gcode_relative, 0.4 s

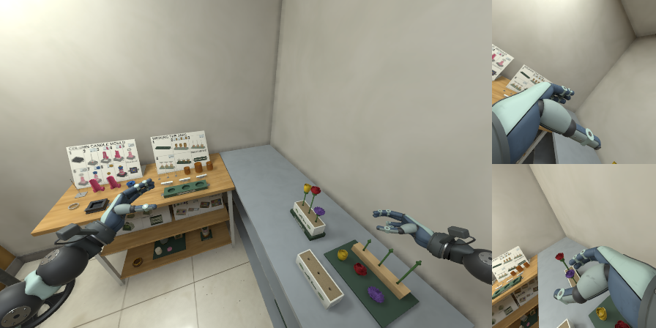R 530 -382 338, 34 89 -30, 92 -38 -8, 51, tips 13 7 104, 20 69 106, 5 72 105, -8 34 56. L 456 302 460, 56 -82 9, -81 -57 -14, 81, tips 13 10 103, 18 -89 104, 3 -89 105, -11 -90 102. Base. Camera 142 7 769, 84 8 -53, 10 -100 0

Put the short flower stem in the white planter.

T1 G91 G1 X33.6 Y-44.2 Z-51.7 A-25.3 B10.6 C-4.8 S35.8
T1 M100 (thumb) -0.1 6.4 -1.1
T1 M100 (index) 0.0 -5.2 -0.9
T1 M100 (middle) 0.0 -3.4 -1.0
T1 M100 (ring) 0.0 0.0 -0.9
T2 G91 G1 X-0.1 Y0.4 Z-0.1
